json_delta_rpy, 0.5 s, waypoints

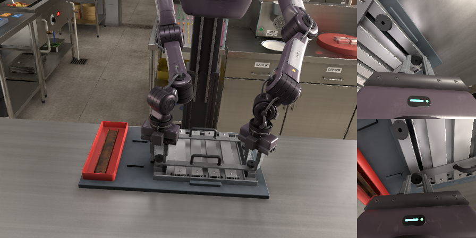R 579 -165 68, 0 0 -100, 19 98 0, 29. L 577 135 67, 0 0 -100, 70 72 0, 29. Base. Camera 1433 -131 739, -85 2 -52, -2 100 7

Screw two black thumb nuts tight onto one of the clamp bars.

{"right": {"position": {"x": -0.6, "y": 1.2, "z": -0.1}, "rotation": {"roll": 0.0, "pitch": 0.1, "yaw": 6.0}, "grip": 0.35}, "left": {"position": {"x": 0.6, "y": 0.9, "z": 0.2}, "rotation": {"roll": 0.0, "pitch": 0.1, "yaw": 5.2}, "grip": 0.40}, "base": {"forward": -0.4, "left": -0.5, "turn_left": 0.0}}
